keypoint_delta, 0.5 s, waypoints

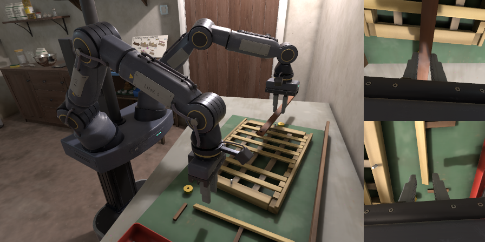R 34 419 411, 1 100 0, -51 0 -86, 29. L 361 404 819, 0 100 0, -79 0 61, 21. Base. Camera 506, -4 46 89, 100 9 0

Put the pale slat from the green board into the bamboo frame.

R508563499499500501499500501 L500500500510500493491500508 B500500500
